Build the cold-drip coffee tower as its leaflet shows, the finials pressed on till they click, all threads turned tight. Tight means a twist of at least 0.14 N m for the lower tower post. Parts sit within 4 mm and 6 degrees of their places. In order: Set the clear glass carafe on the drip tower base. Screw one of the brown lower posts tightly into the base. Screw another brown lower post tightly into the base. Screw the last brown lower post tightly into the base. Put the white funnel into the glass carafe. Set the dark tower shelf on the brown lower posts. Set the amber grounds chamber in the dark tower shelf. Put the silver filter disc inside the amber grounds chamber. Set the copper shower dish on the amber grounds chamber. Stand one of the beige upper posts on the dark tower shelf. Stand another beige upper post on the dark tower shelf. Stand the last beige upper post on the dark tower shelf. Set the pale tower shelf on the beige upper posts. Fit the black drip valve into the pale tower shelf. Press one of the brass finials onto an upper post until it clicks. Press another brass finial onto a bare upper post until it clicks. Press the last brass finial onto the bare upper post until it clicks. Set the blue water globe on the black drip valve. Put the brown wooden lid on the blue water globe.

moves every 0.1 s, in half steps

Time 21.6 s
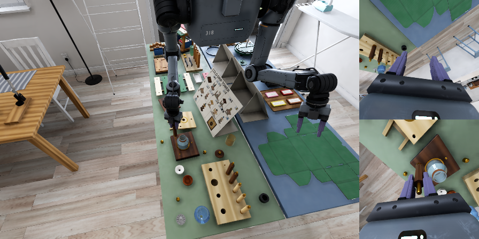C552 R484707396500600500594500467024e483636485 L633656348510591459579468448060e601647446

R502510498
R502510498
R500510498
R500510500
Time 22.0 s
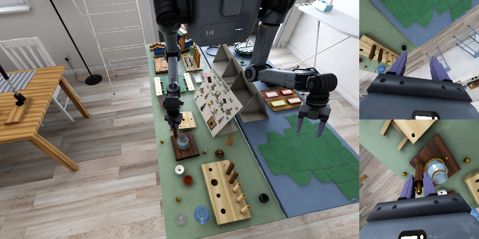C552 R484710395500600500594500467024e483637484 L633656348510591459579468448060e601647446

R500510500
R500510498
R500510498
R500510500
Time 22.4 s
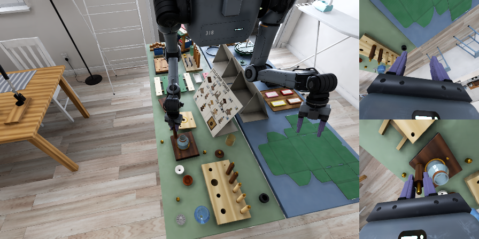C552 R484712395500600500594500467024e484637483 L633656348510591459579468448060e601647446

R500510500
R500510500
R500510500
R500508500
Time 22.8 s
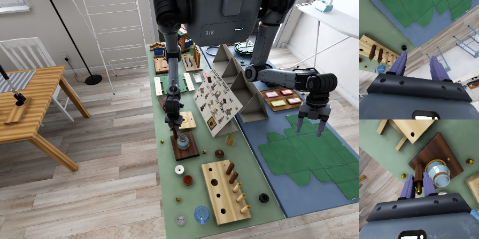C552 R484715395500600500594500467024e484637483 L633656348510591459579468448060e601647446

hold
R500500498498500500500
hold
hold
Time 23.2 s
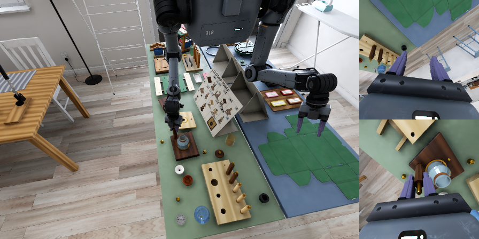C552 R484715395500600500594500467024e485637483 L633656349510591459579468448060e601647446

R502502498500510500500
R500502498500528500500
R500502498500550500500
R500502498500574500500
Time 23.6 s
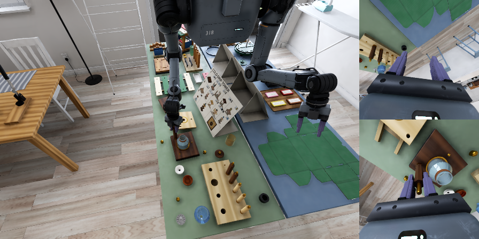C552 R484715395500600500585500448024e485637483 L633656349510591459579468448060e601647446

R500502498500588500500
R500502498498592500500
R500502498498592500500
R500502498500582500500
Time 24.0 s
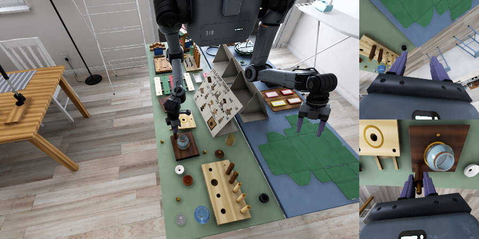C552 R484715395500600500533500406024e488638481 L633656349510591459579468448060e601647446

R502502498500548498500
R502502498500536498500e514500497
R502502498500534500500
R500500498500528500500
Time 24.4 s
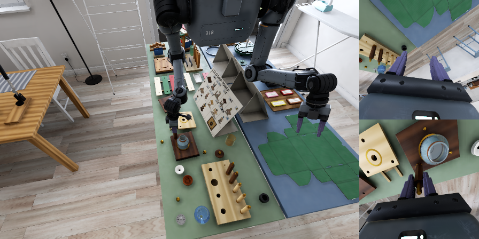C552 R484715395500600500500500400024e490639480 L633657349510591459579468448060e601647446

R500502498500540500500e510498500
R500502498500534500500
R500502498500534500500e502500502
R500500498500546500500
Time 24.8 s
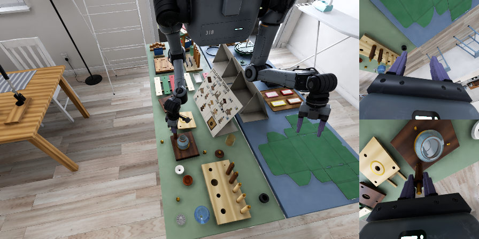C552 R484715395500600500474500403024e490638480 L633657349510591459579468448060e601647446

R500500498500532500500
hold
hold
R502502498500500500510
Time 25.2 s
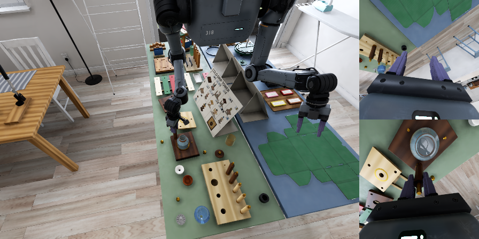C552 R484715395500600500461500408024e491639480 L633656349510591459579468448060e601647446

hold
hold
hold
hold
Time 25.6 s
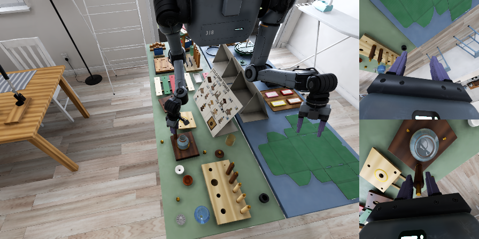C552 R484715395500600500460500408034e491639479 L633656348510591459579468448060e601647446

hold
R500500500500496500500
R498500500500480500500
R498500500500460500500
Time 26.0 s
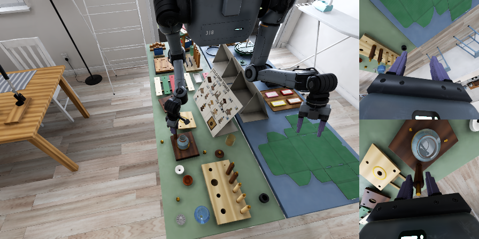C552 R484715395500600500471500404034e491639480 L633656348510591459579468448060e601647446

R500500500500434500500
R500500500500410500500
R500498500500400498500
R500498500500398498500
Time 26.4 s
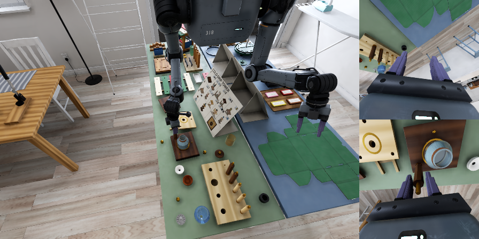C552 R484715395500600500539500408034e487638482 L633656348510591459579468448060e601647446

R502500502500398500500
R500500500500400500500
R500500500500400498500
R502500500500398498500
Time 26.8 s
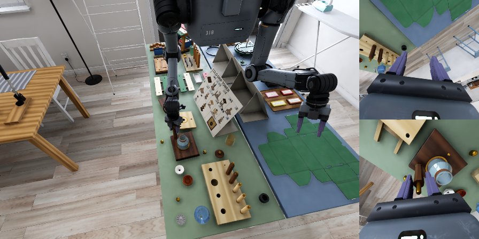C552 R484715395500600500593500462034e483637483 L633656348510591459579468448060e601647446

R500500500500398500500
R498500498500400500500
R500500500500400500500
R502500500500400500500e474508485
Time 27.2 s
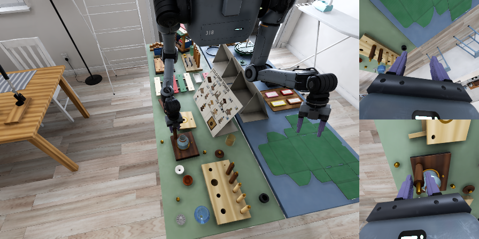C552 R484715395500600500592500540034e479638482 L633656348510591459579468448060e601647446

R500500500500398500500
R500500498500398500500
R500502500502400500500
R500500500502400500500
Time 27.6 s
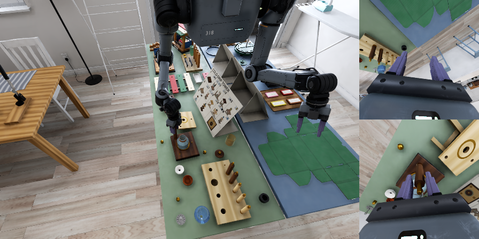C552 R484715395499600500536500593034e471639477 L633656348510591459579468448060e601647446

R500500500500398498500
R500500500500398498500
R500500500500400500500
R502502500500400500500
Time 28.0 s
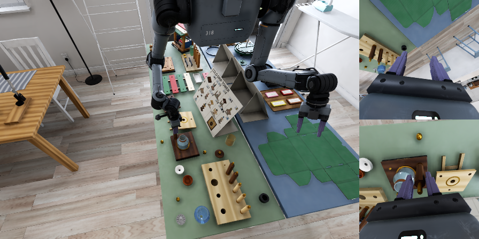C552 R484715395500600499459501591034e459639470 L633656348510591459579468448060e601647446

R500502500502400500500
R500500500502400500500
R500500500500400500500e428474448
R498500500500398500500
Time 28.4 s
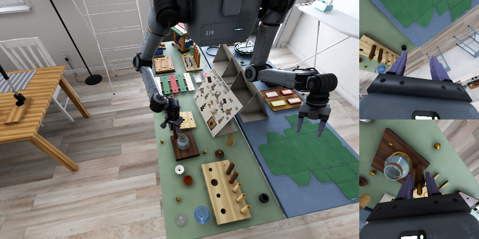C552 R484715395499600500406500535034e441635458 L633656348510591459579468448060e601647446

R500500500500398500500e442472447
R500500500500400498500
R502500502502400498500e459474451
R500498498500398500500
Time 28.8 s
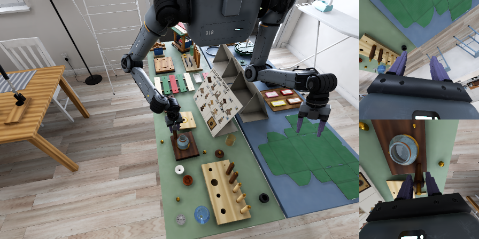C552 R484715395500600500409500459034e429629446 L633656348510591459579468448060e601647446

R502500500500398500500
R500500500500398500500e475476458
R500500500500400500500
R500500500502406500500
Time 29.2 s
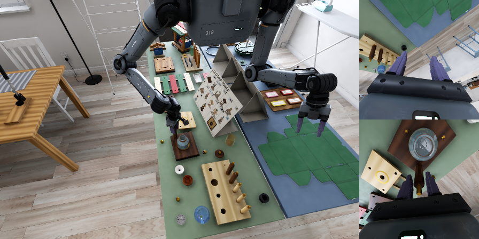C552 R484715395500600500465499407034e423623436 L633656348510591459579468448060e601647446

R500500498500428500500e489486476
R500500500500454498500
R501500504502478500500
R500500498500494500500
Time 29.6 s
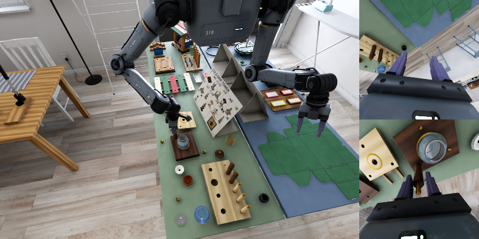C552 R484715395500600500494500400034e422621432 L633656348510591459579468448060e601647446

hold
hold
hold
R500498500500502500466
hold
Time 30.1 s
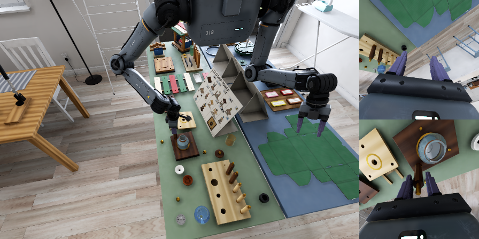C552 R484715395500600500494500400034e421621432 L633656348510591459579468448060e601647446

R500500500
hold
hold
hold
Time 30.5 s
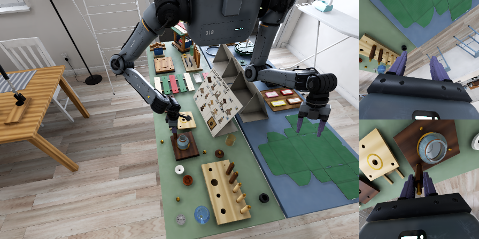C552 R484715395500600500493500400024e421621432 L633656349510591459579468448060e601647446

hold
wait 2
R500500498500510500500
R500500498500528500500
R500500498500556500500
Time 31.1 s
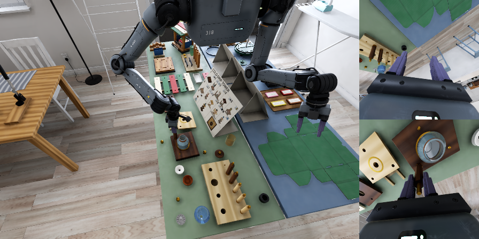C552 R484715395500600500487500401024e422621433 L633656349510591459579468448060e601647446

R500500498500584500500e515520534
R500500498500600500500
R500500498500604500500e526526546
R500500498500604500500
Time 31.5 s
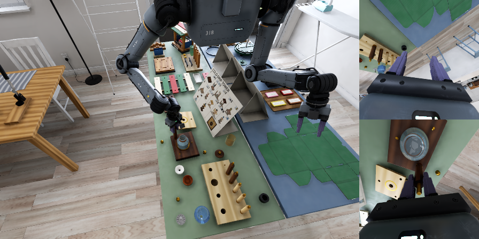C552 R484715395500600500430500429024e426626441 L633656349510591459579468448060e601647446

R502500498500606500500e535526548
R502500498500606500500
R502500498500604500500e546528554
R502500498500604500500
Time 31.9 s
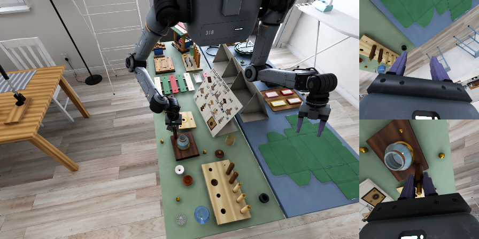C552 R484715395500600500401500512024e435632452 L633656349509591459579468448060e601647446

R502500498500606500500e561530557
R502500498500604500500
R502500498500604500500e579524555
R502500498500604500500
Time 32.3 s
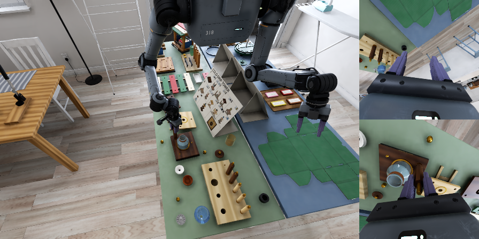C552 R484715395500600500441500580024e450638464 L633656349509591459579468448060e601647446

R502500498500606500500e586516549
R502500498500604500500
R502500498500604498500
R502500498500604498500
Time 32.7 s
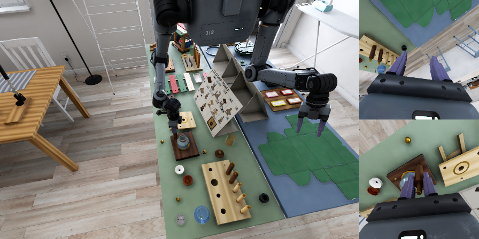C552 R484715395500600500518500598024e467640474 L633656349510591459579468448060e601647446

R502500498500604498500
R502502498500604498500
R502502498500604498500
R502502498500604498500
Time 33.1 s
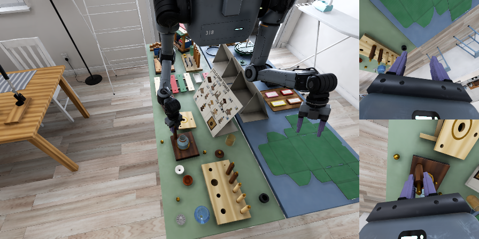C552 R484715395500600500584500555024e476638480 L633656349510591459579468448060e601647446

R502502498500604498500
R502502498498604500500
R502502498498604500500
R502502498500604498500
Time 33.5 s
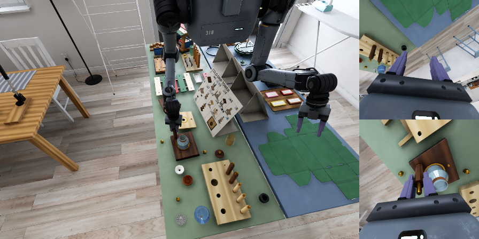C552 R484715396500600500597500476024e481637483 L633656349510591459579468448060e601647446

R500502498500602498500
R502502498500604500500
R500502498500604500500
R500502498500604500500
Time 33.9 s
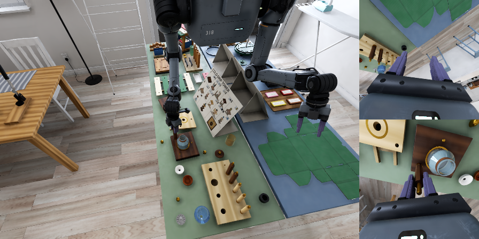C552 R484715395500600500550500413024e485637483 L633656348510591459579468448060e601647446

R500502498500604500500
R500502498498604500500
R500502498500602500500e527506490
R500502498500602498500e519502494
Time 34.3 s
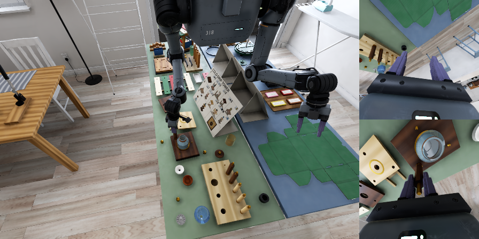C552 R484716395500600500481500402024e489638481 L633656348510591459579468448060e601647446

R500502498498604500500e510500500
R500502498498604500500e508500500
R500502498500604500500e504500501
R500502498500602500500e500498502
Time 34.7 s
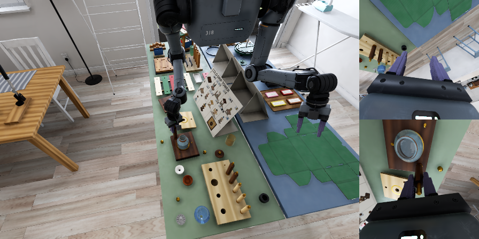C552 R484716395500600500411500455024e490638480 L633656348510591459579468448060e601647446

R500502498498602500500e504500501
R500502498500586500500e504502499
R500502498500560500500
R500502498498534500500e500498500
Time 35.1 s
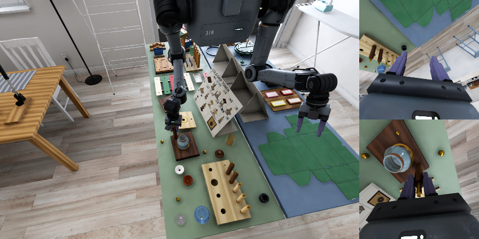C552 R484716395500600500402500517024e491638480 L633656348510591459579468448060e601647446

hold
R502500498500502500500
hold
R500500498500498500510
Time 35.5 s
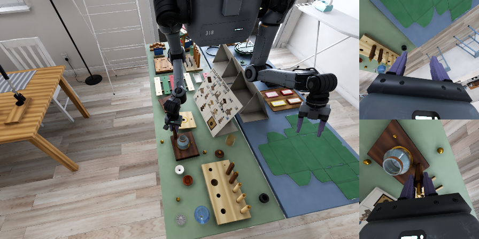C552 R484716395500600500403500524024e490638481 L633656349510591459579468448060e601647446

hold
hold
hold
hold
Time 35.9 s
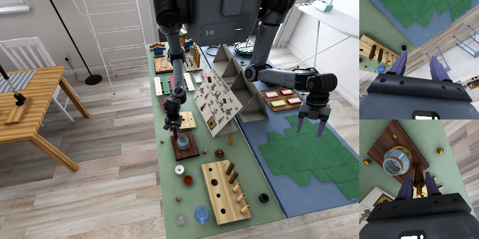C552 R484716395500600500403500523034e490638481 L633656348510591459579468448060e601647446

hold
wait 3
R500502500500490500500
R500502500500474500500e506500499
R500500502500448500500
